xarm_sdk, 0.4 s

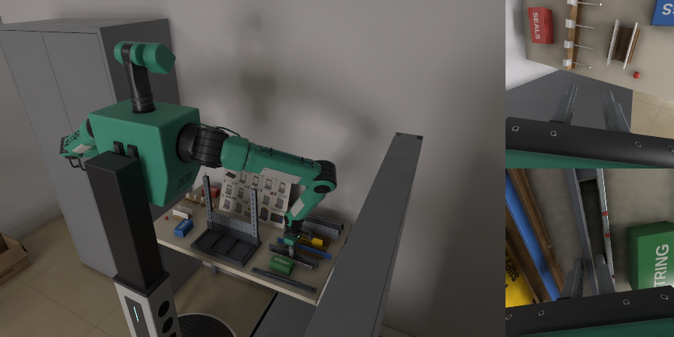R 420 -400 35, 0 1 -100, -100 2 0, 17. L 447 349 237, 35 -1 -94, -94 2 -35, 36. Base. Camera -706 -856 1149, 76 44 -48, 49 -87 -4
right.set_servo_cartesian([419.8, -400.3, 34.7, 179.9, 0.4, -91.4])
right.set_gripper_position(134)
left.set_servo_cartesian([447.2, 348.8, 236.9, -159.4, 0.0, -91.1])
left.set_gripper_position(278)
base.move(0.0, 0.0, 0.0)

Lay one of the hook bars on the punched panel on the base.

right.set_servo_cartesian([419.7, -400.3, 30.4, 179.9, 0.3, -91.4])
right.set_gripper_position(3)
left.set_servo_cartesian([447.1, 348.8, 236.9, -159.4, 0.0, -91.1])
